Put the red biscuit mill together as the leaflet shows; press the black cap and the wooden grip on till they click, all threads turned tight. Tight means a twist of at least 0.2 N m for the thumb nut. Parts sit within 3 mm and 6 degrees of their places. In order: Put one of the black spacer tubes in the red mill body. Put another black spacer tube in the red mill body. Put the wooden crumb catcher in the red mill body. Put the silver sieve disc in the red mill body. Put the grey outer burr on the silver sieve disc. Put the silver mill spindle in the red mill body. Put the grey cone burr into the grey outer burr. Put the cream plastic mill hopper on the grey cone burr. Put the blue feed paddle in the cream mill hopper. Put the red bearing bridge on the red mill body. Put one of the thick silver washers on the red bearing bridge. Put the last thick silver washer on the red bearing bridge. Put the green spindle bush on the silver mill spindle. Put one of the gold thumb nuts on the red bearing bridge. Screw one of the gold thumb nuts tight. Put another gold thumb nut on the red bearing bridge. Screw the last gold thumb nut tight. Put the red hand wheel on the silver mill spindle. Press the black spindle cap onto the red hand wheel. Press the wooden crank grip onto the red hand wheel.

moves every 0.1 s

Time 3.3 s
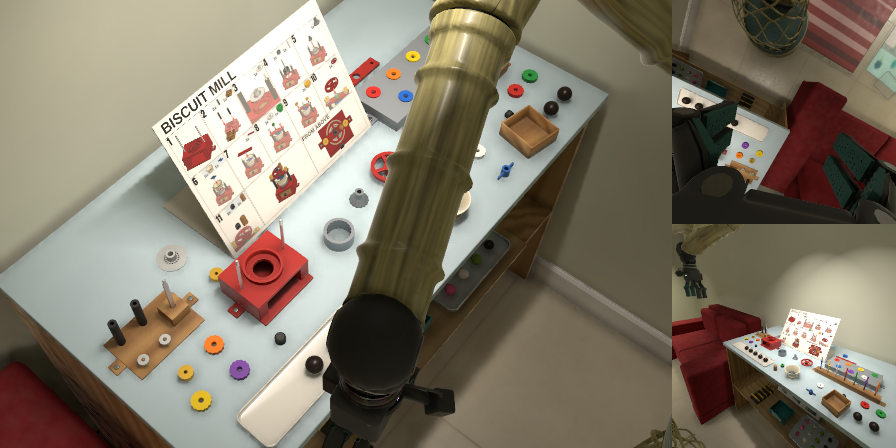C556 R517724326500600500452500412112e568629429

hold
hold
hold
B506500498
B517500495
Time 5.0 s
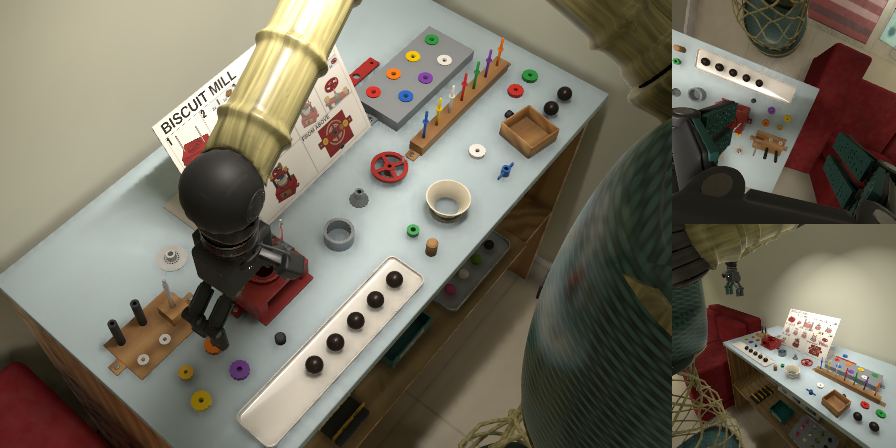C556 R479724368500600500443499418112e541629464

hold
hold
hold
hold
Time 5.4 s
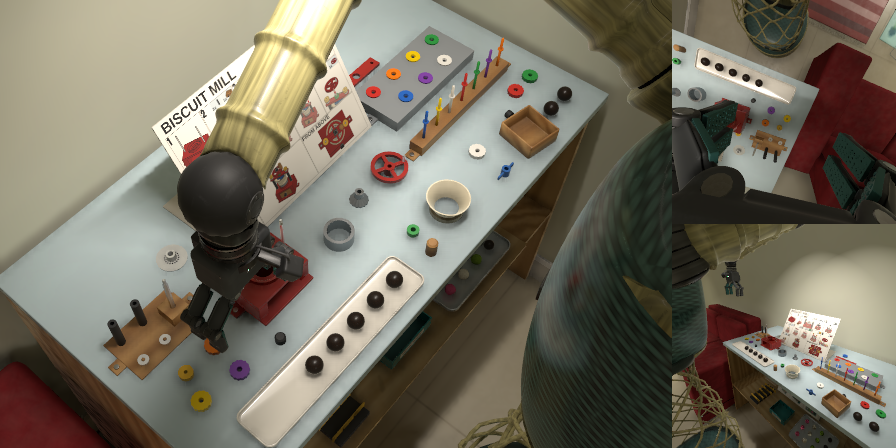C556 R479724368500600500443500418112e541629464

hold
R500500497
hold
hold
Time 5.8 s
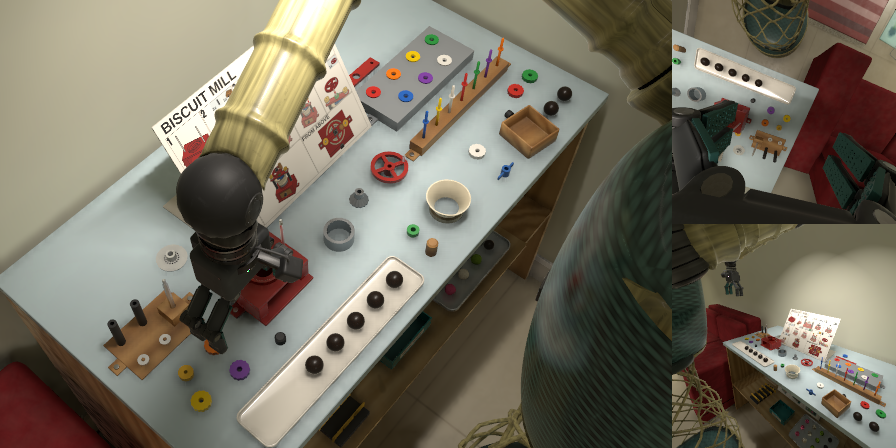C556 R479724367500600500443500418112e541629464

R494508503500500500493
R484516507500501500480
R475524511
R469530515500501500485
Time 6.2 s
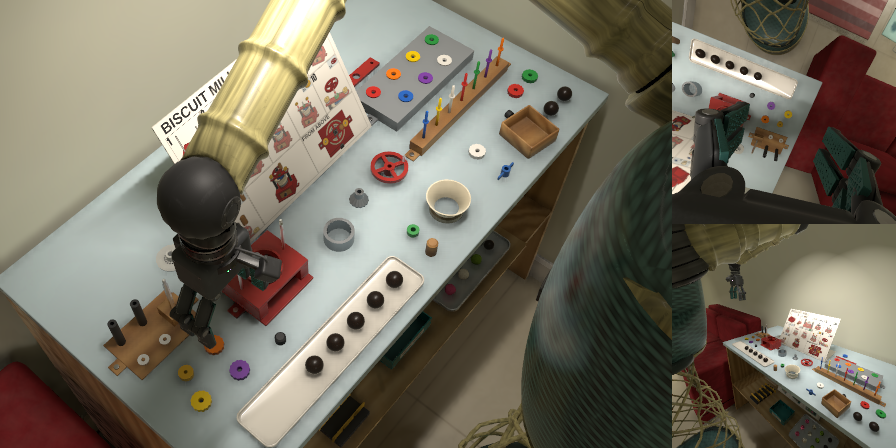C556 R471732371500600500442500419089e538634464

R467533516500501500500
R467534516500502500484
R467534516
R466535516501501501485
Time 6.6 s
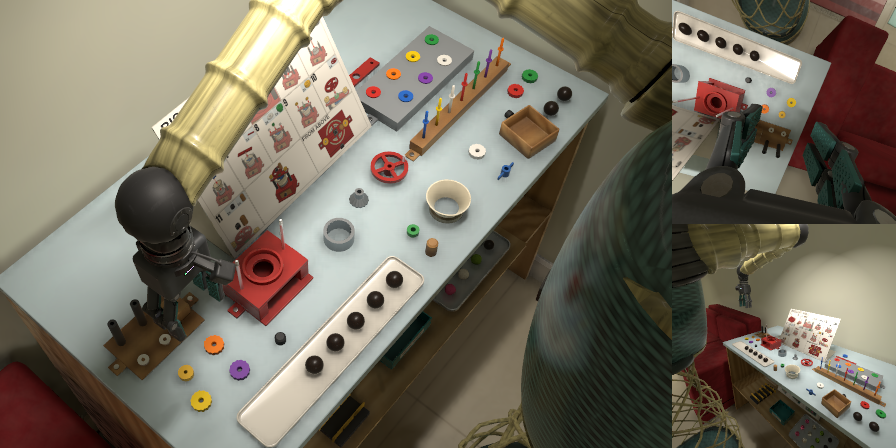C556 R456746379501600499440500420062e533645464

R466535516501501501500
R467535516500502501488
R467534516
R467534517501501501494
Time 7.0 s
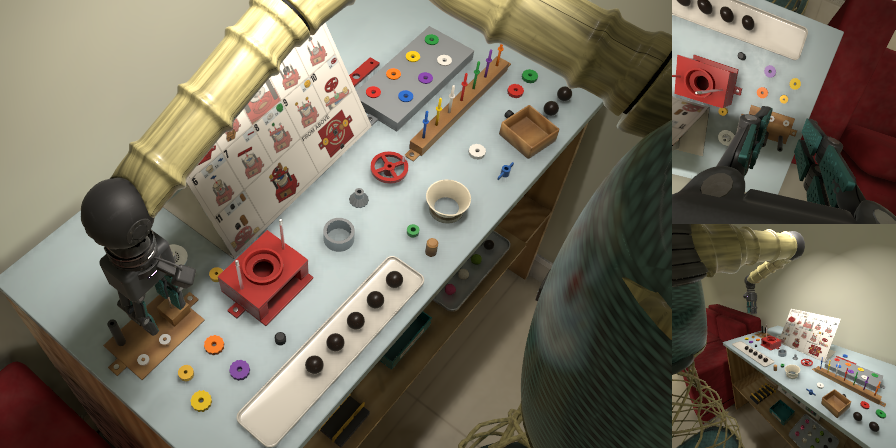C556 R441761386501600499439500421039e528658461

R467534516501501501500
R466535515500502501500
R467535516
R468535516
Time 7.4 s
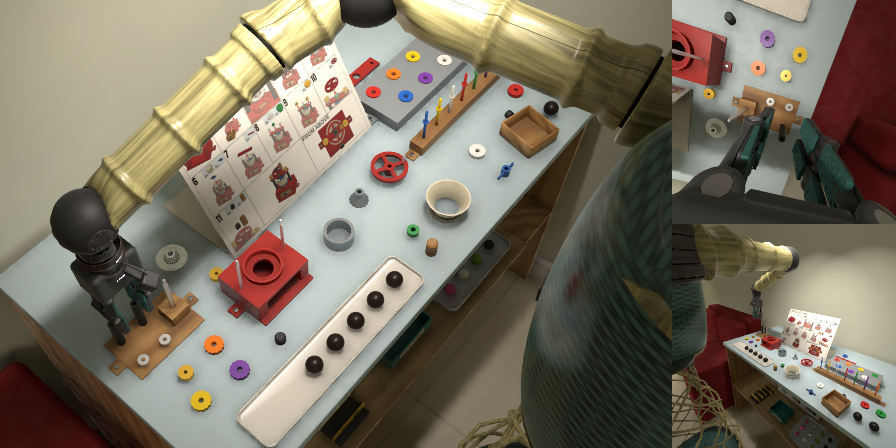C556 R426776394501600499437500422036e522672456

R468535516501501502500
R471534514501502502500
R480530509
R490524504
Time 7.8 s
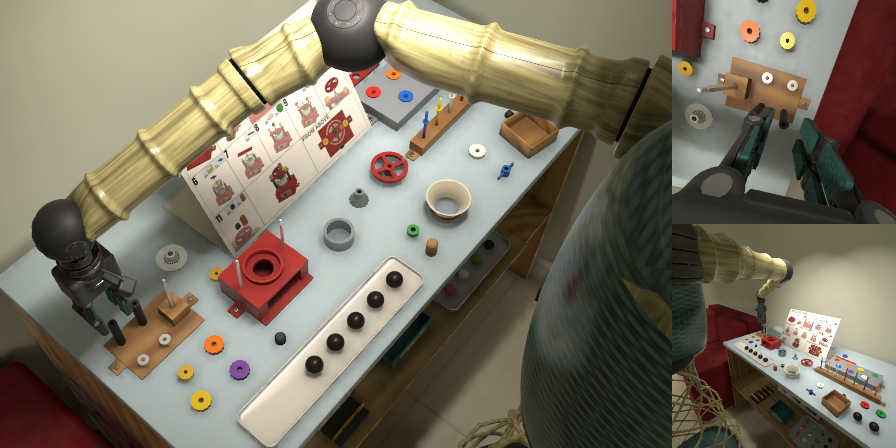C556 R415790399501600500435500424036e518685449

R497513501
R500504499
hold
hold
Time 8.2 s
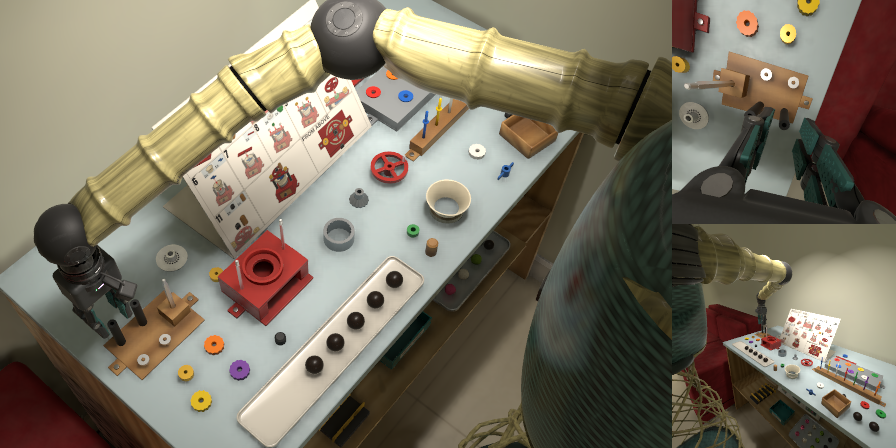C556 R414792399500600500436500424036e517687448

hold
hold
hold
R501500498
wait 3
R502511499500500500494
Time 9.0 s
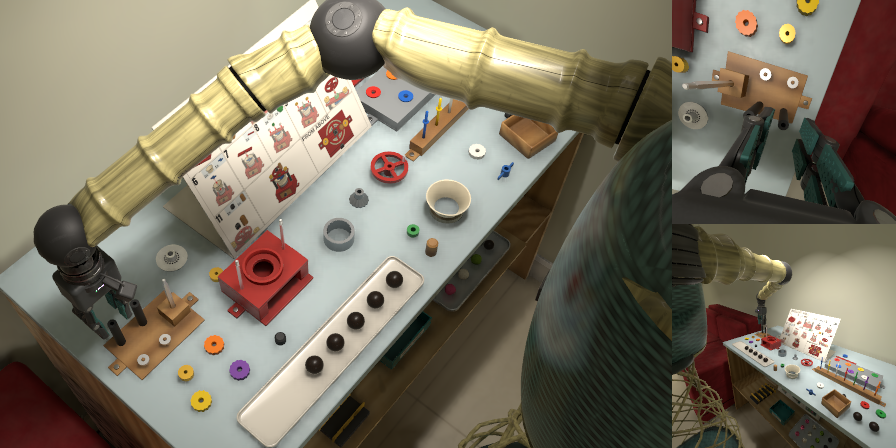C556 R414792399500600500436500424036e517687448

R502522499
R502528499
R501525499
R501516499
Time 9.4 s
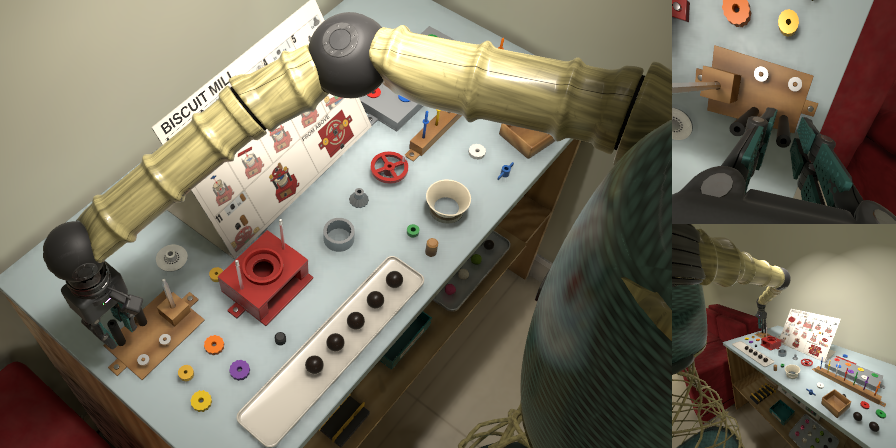C556 R414803399500600500436500423030e517694446

hold
R501499499500500500500
R502500499
R501500499500500500470
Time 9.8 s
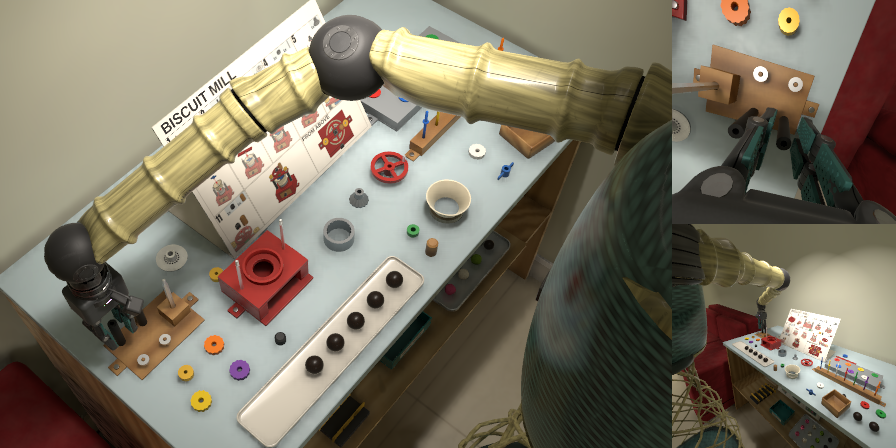C556 R415803399500600500436500423030e517695446

hold
R501500499
hold
R501498499e496508489
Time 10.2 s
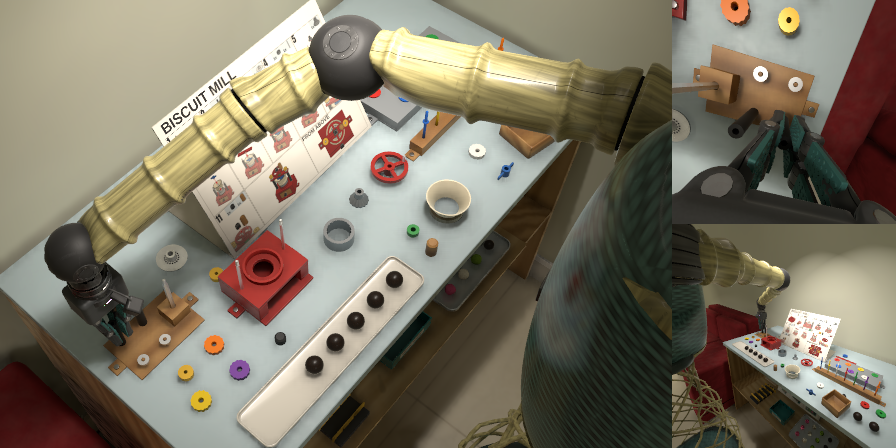C556 R414803399500600500436500423011e517695446

R501486499e497501493
R501471499e498492497
R503458500e500486502
R506452501
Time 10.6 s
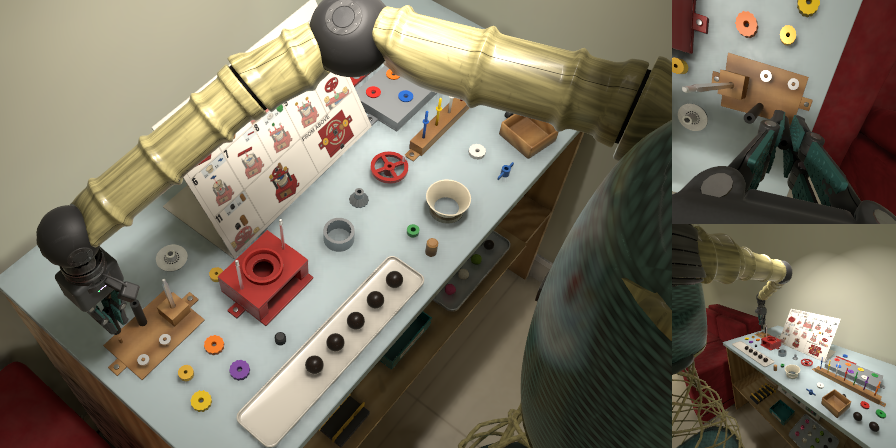C556 R415790399500600500436500424011e517686449

R517457505
R528464510
R538471514
R544474516
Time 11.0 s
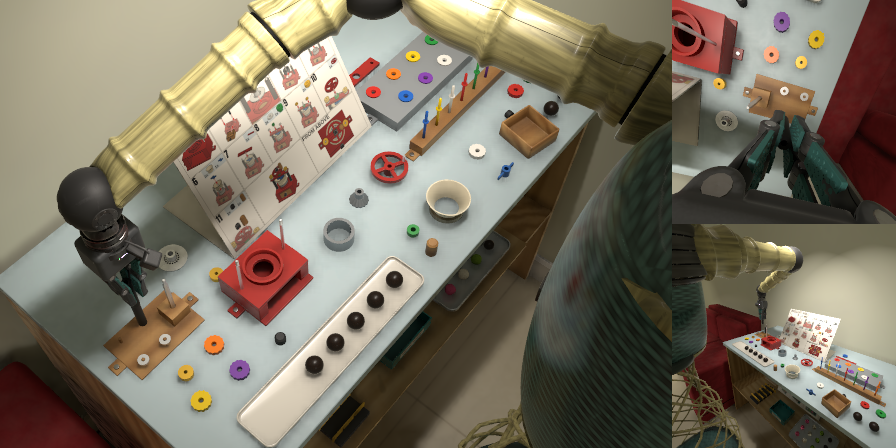C556 R428775404499600500436499423011e525672461

R547477517
R548480518
R549484518
R549486518
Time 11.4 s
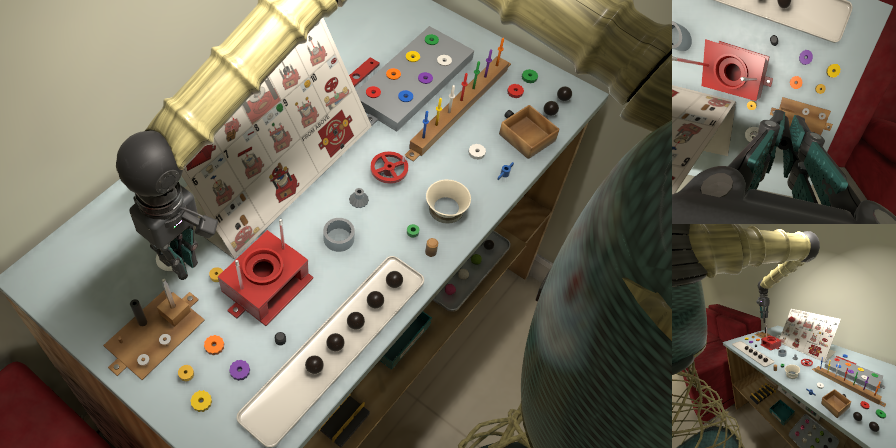C556 R448766412499600500436499423011e538661477

R545489516
R539492514
R530495510
R522500507
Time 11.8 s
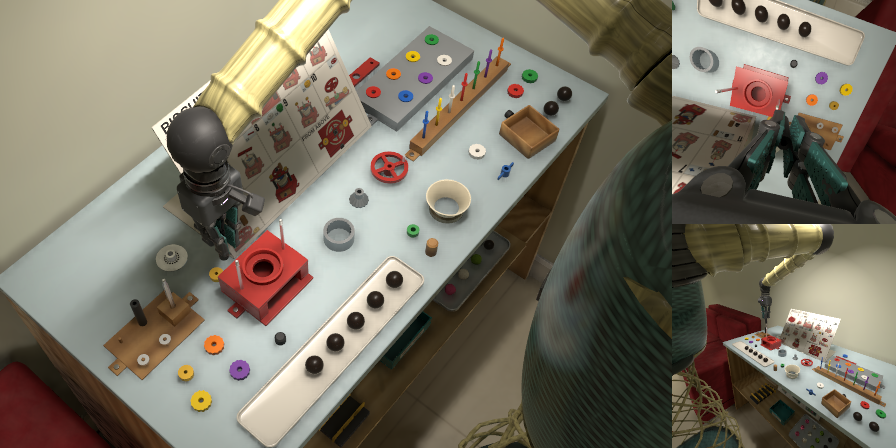C556 R464763418499600499436499423011e550655488

R514506504
R507510501
R502509499
hold
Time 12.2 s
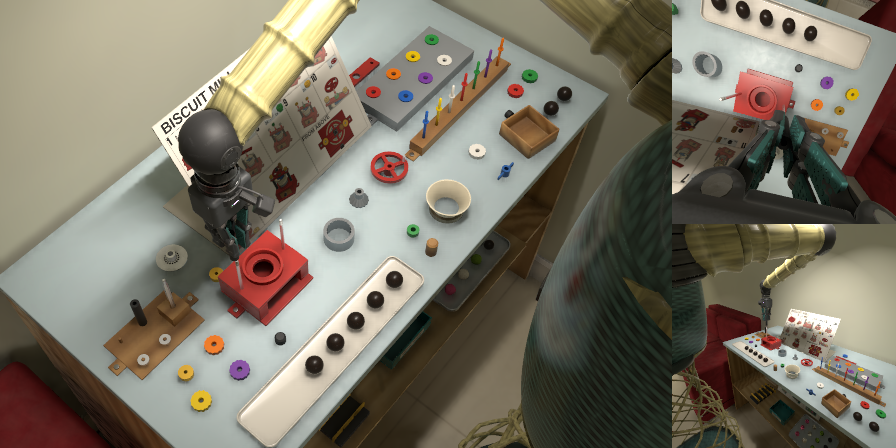C556 R466766420500600500436500423011e552656490

hold
hold
R502503499
R503506499
R502507499
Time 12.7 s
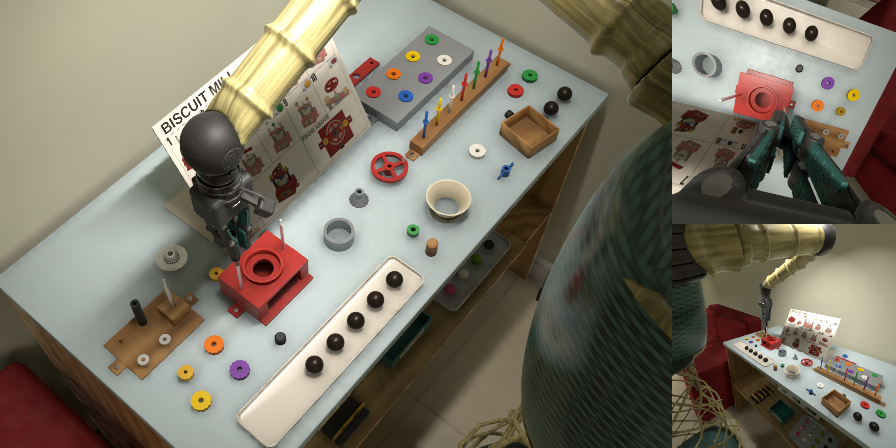C556 R467767420500600500436500423011e552656490

R501507498
R500507498
R500507498
R500505499
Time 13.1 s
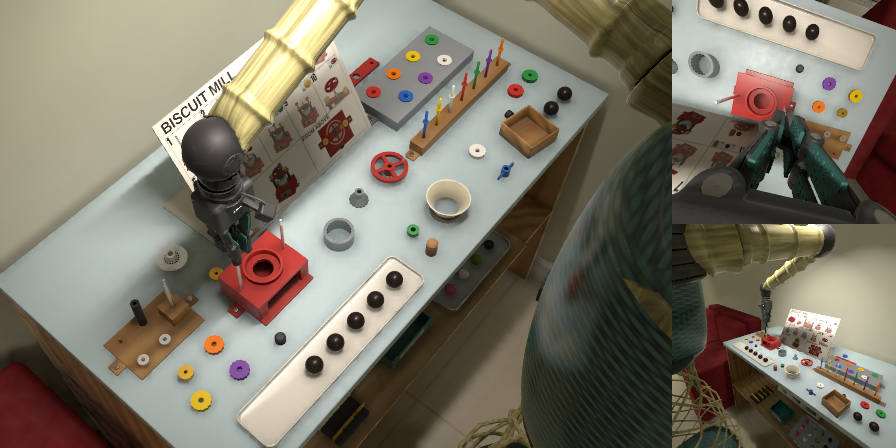C556 R467769419500600500436500423011e551658490

hold
hold
R501511499
R501522499
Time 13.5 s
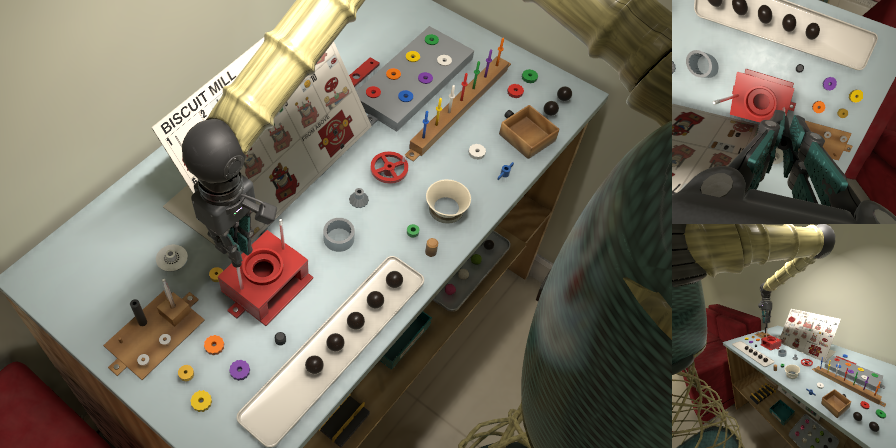C556 R467772420500600499436500423011e551659490

R500529499
R501531499
R501530498
R501527499
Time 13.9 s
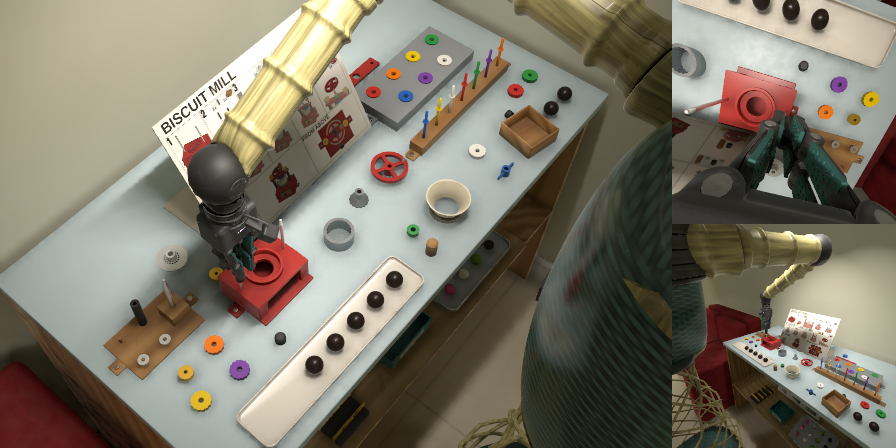C556 R467784419500600500436500423011e548666489

R501522499
R500515499
R501508499
hold
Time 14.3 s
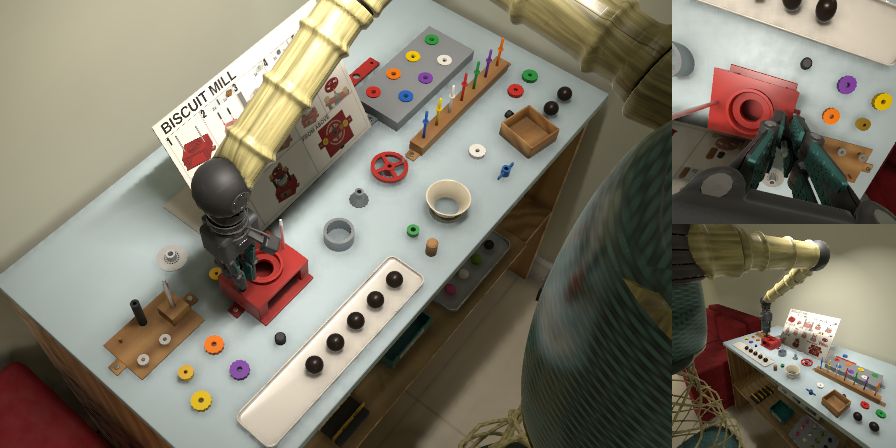C556 R467791419500600499436500423011e547670488

hold
R500501499501500500517
hold
hold
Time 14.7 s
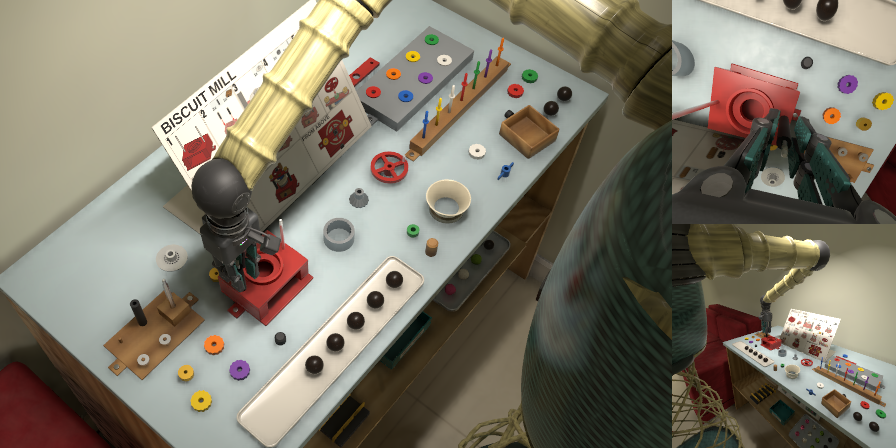C556 R467791419500600500436500423023e546670488

hold
R501498498
R501487498
R500473498
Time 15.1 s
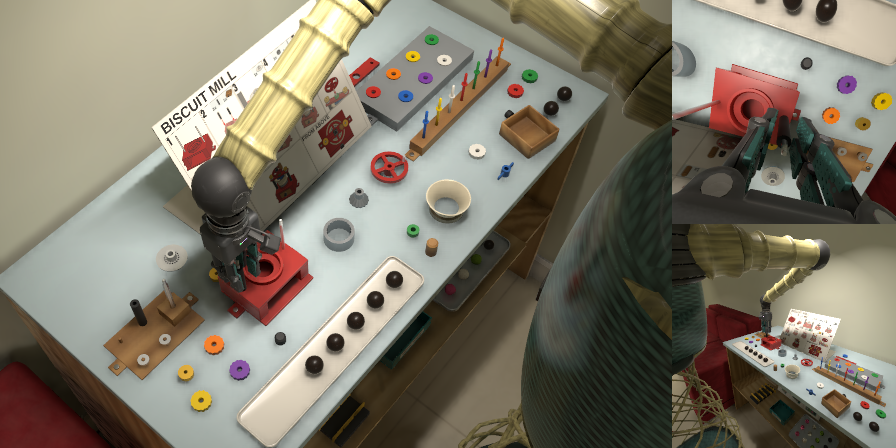C556 R467789419500600500436500423028e547669488

R497460498
R494457497500499500503
R487471495500496499503
R478488493500492499504
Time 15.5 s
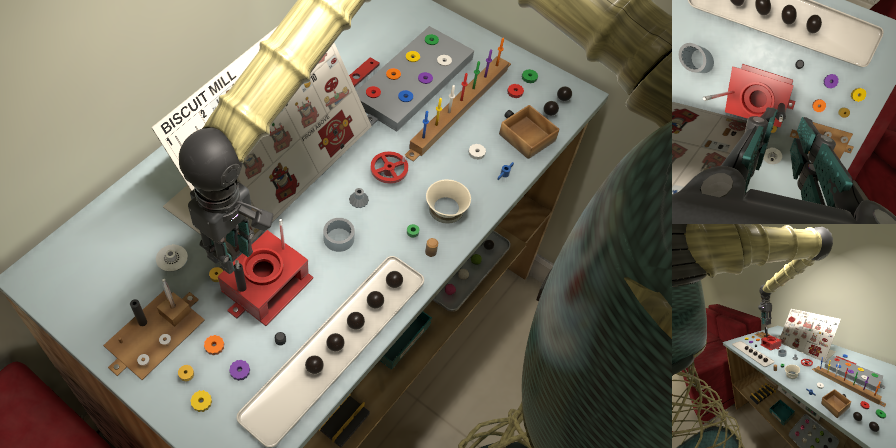C556 R464773419500600500438500422031e548660488

R468502491500488499500
R459508489500486500503
R454511487500485501500
R451513487500483501500
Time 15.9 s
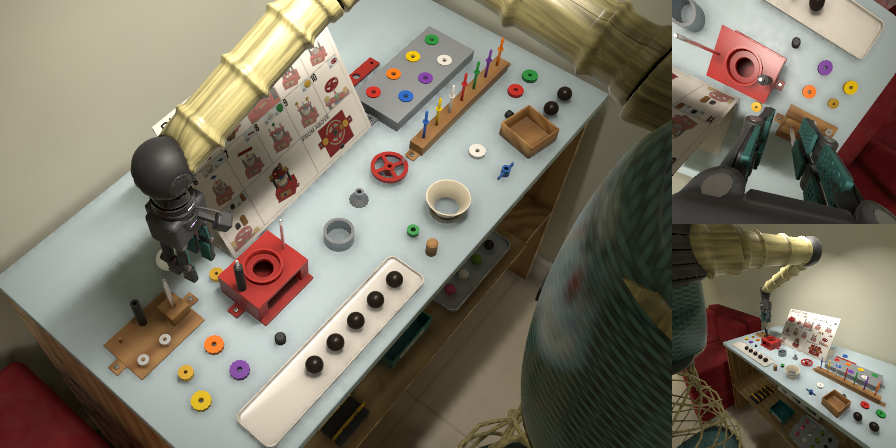C556 R447775415501600500454500411035e538666479

R449515487500482501500
R451516487500483501500
R460519489501486501500
R471522492501490502500
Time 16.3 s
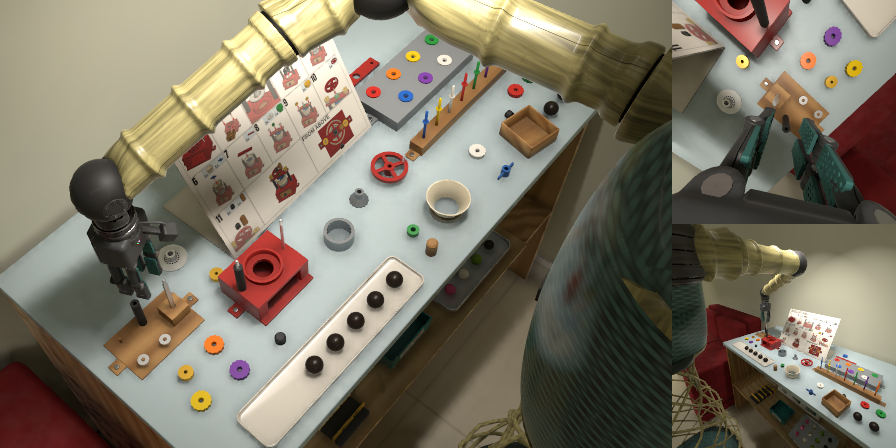C556 R428781410501600499475500403035e526678465

R485527495501494502500
R496528498
R500519499500500501500
hold
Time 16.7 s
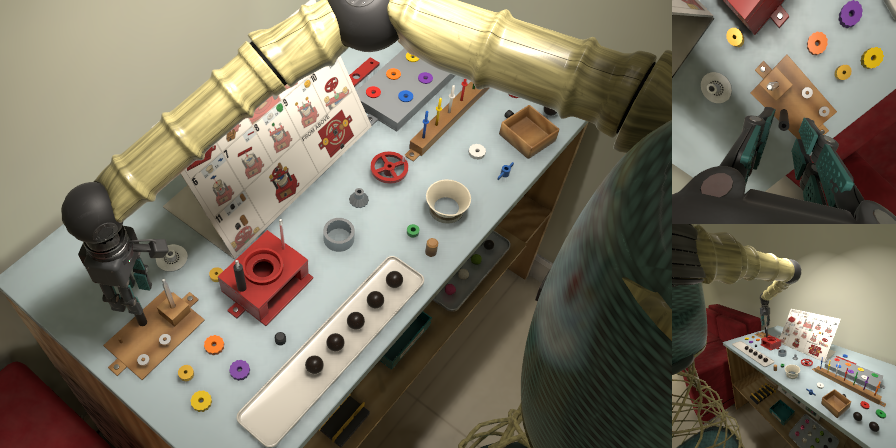C556 R422792409501600500482500402035e523686460

hold
hold
R501511500501500500495
R501523500
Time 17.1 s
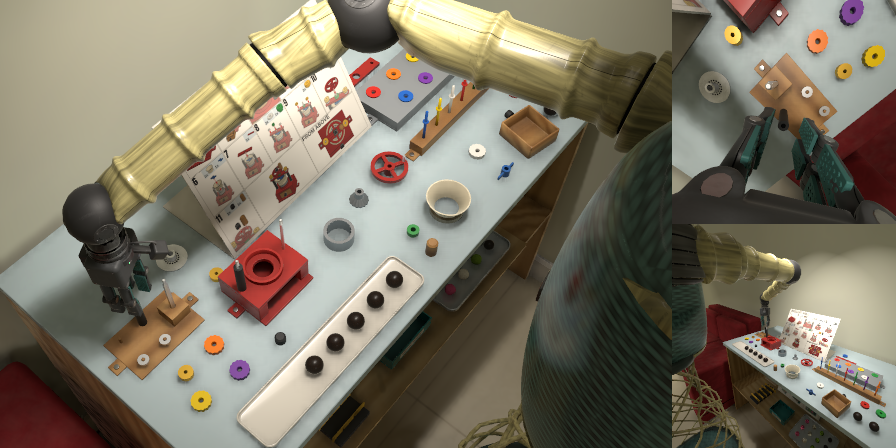C556 R422793409500600500482500402035e523687460

R501528498
R501525498
R501514499500500501500
R502505499
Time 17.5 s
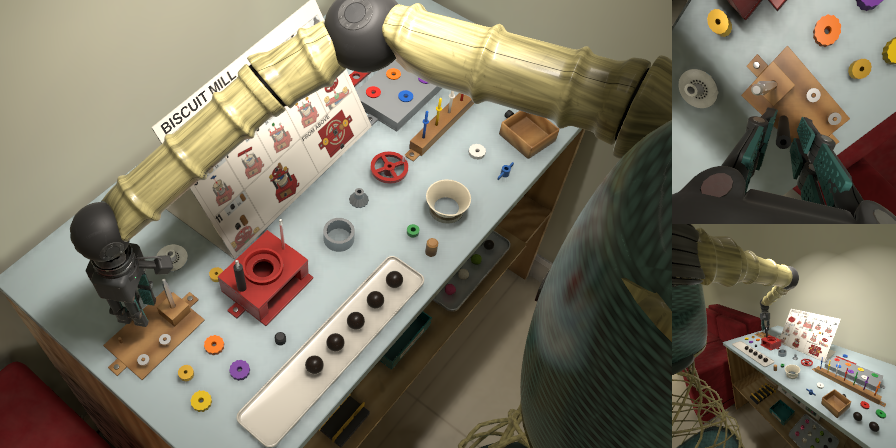C556 R422803409501600500482501402030e522693458

hold
hold
R500500499500500500470
hold
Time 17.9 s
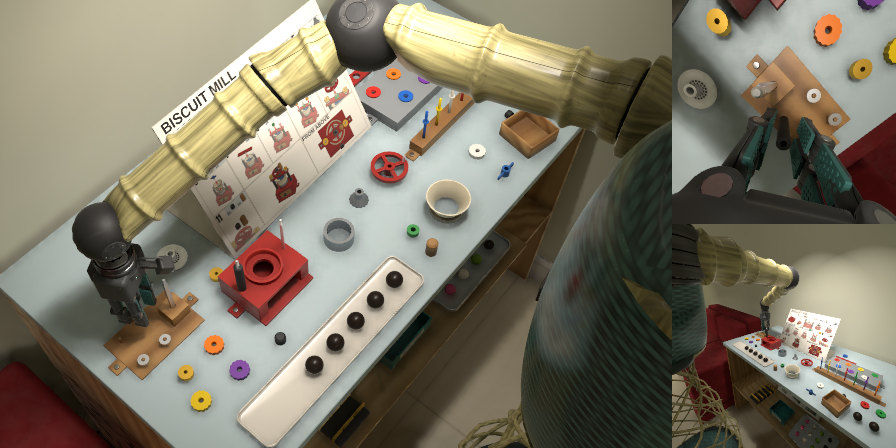C556 R422803409500600500482500402030e523693458

R501500499
hold
R501498499
R501486499
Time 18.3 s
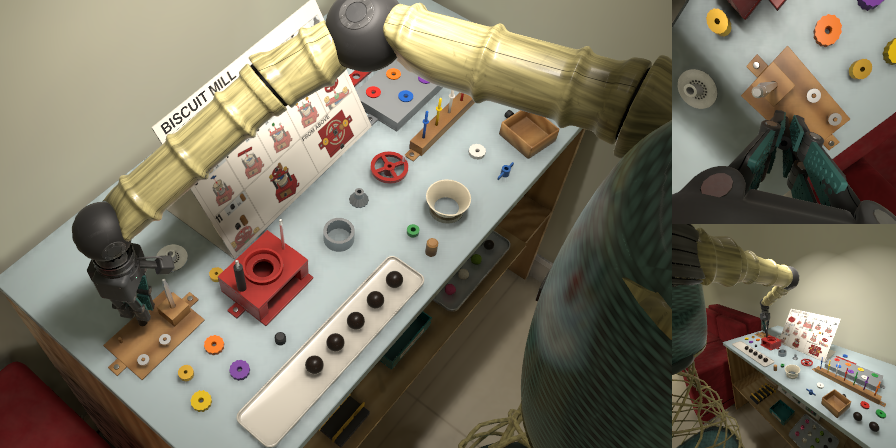C556 R422803409500600500482500402009e523693458

R501472499
R501458499
R501450498
R502449499
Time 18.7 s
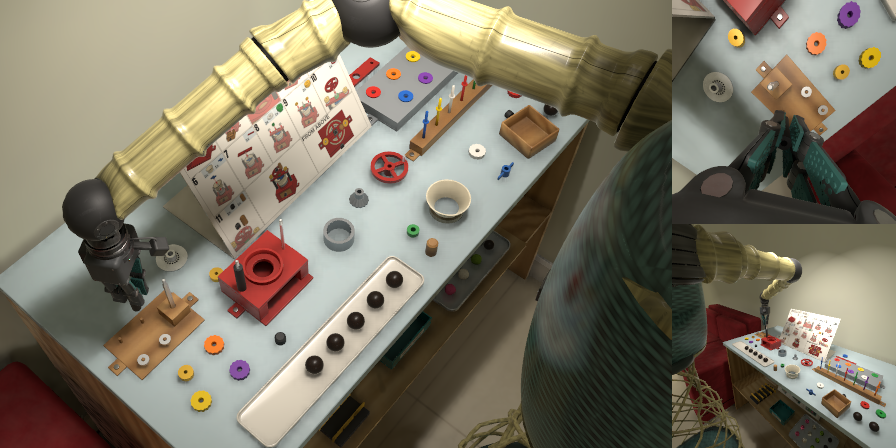C556 R423787409500600500482500402009e524683461

R505453501e502480502
R516463507
R527474513
R538484519
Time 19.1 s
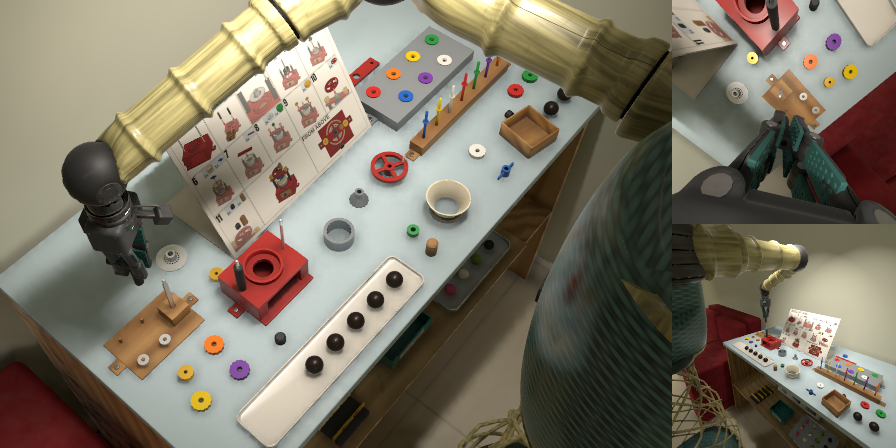C556 R429770412499600501482500402009e530670469

R545490523
R548493524
R548494523
R547494522
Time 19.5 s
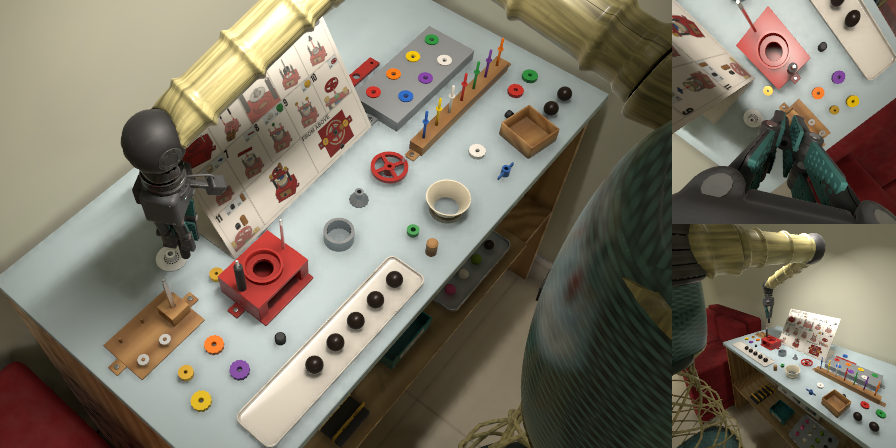C556 R449766422499600500482500402009e545662484

R545494522
R541494520
R537496518
R532497515
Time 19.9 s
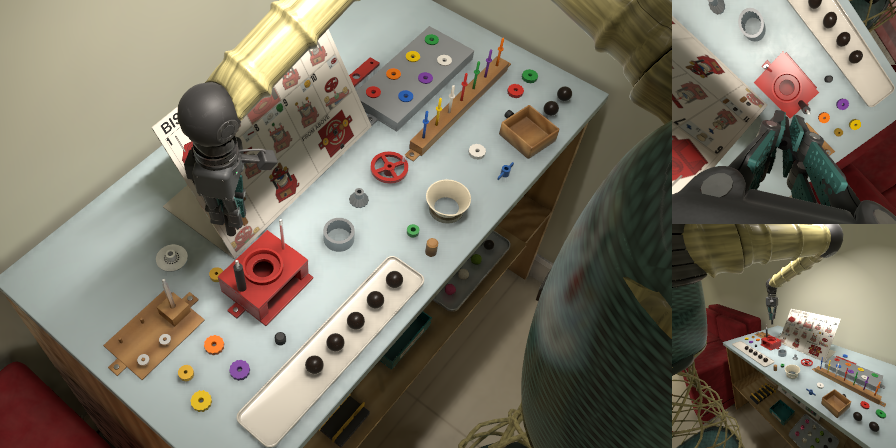C556 R464764430499600500482500402009e559658496

R529498513
R525499511
R522499510
R520500509
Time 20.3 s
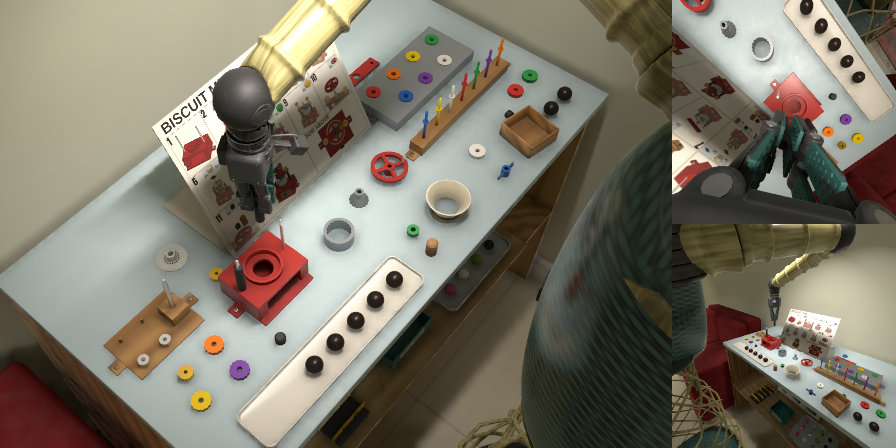C556 R476762437499600500482500402009e569656502

R517501507
R513502505
R510504503
R506508501
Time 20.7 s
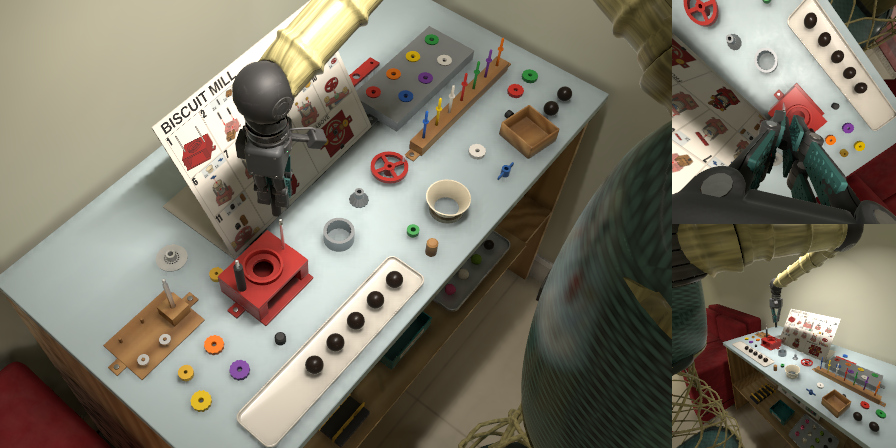C556 R483763440500600500482500402009e574655505

R503510500
R501508499
hold
hold
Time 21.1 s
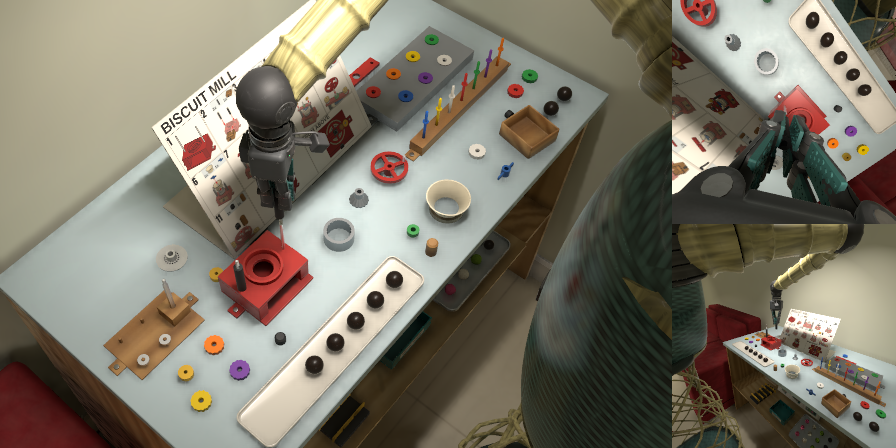C556 R484766441500600500482500402009e574657506

hold
R501503498
R501506497
R501507497
R500507498
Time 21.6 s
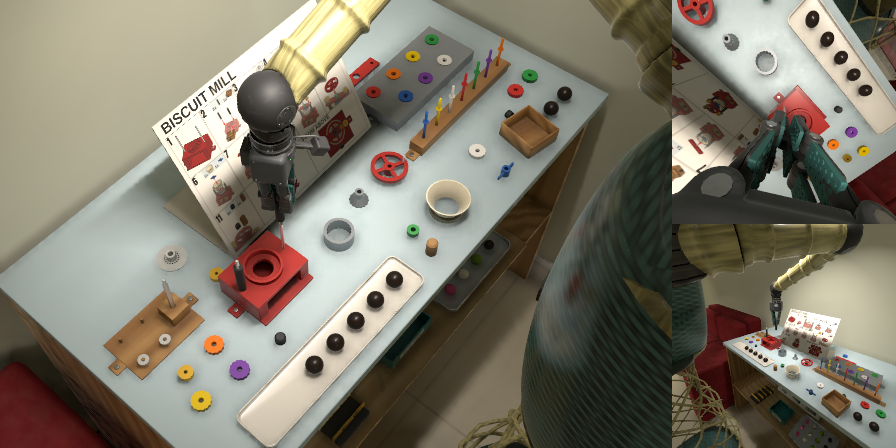C556 R484768440500600500482500402009e574658505

R500507499
R501507499
R501505499
hold
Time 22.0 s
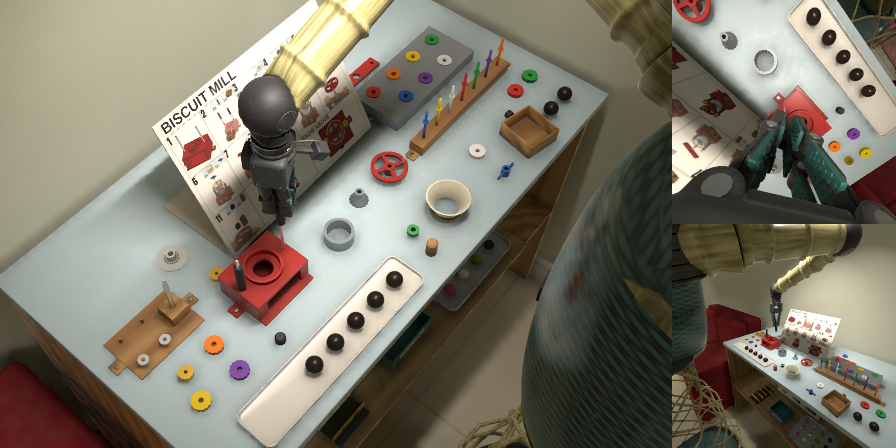C556 R484770440500600500482500402009e573659506

hold
R500511498
R500522498
R500529499
